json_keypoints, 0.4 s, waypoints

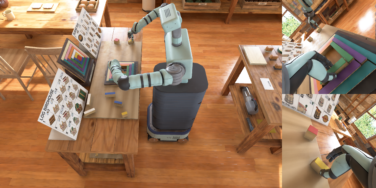R 400 -489 866, 0 0 -100, 58 -82 0, 34, tips 13 16 104, 17 63 106, 4 63 105. L 465 -39 856, -5 8 -100, -2 100 8, 15, tips 12 -24 105, 19 -50 106, 4 -52 106. Base. Camera 256 1052 2048, 2 -60 -80, -100 -3 -1
{"right": {"points": [400.2, -488.9, 986.4, 384.8, -466.4, 866.4, 416.0, -510.6, 866.3], "thumb": [12.6, 16.1, 104.4], "index": [17.3, 63.1, 105.6], "middle": [3.6, 62.6, 105.1]}, "left": {"points": [471.5, -48.8, 975.1, 464.9, -21.9, 857.1, 465.6, -56.3, 854.3], "thumb": [12.3, -23.5, 104.8], "index": [18.7, -49.7, 106.0], "middle": [3.9, -51.6, 105.5]}, "base": [0.0, 0.0, 0.000]}

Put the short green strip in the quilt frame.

{"right": {"points": [400.5, -488.8, 986.2, 385.1, -466.3, 866.3, 416.3, -510.4, 866.2], "thumb": [12.4, 16.2, 104.4], "index": [17.3, 63.0, 105.6], "middle": [3.2, 63.4, 104.8]}, "left": {"points": [471.4, -45.4, 974.6, 464.6, -16.3, 856.7, 465.4, -55.4, 853.5], "thumb": [12.3, -21.3, 104.8], "index": [15.8, -53.0, 106.0], "middle": [3.0, -54.0, 105.4]}, "base": [0.2, 0.1, 0.000]}
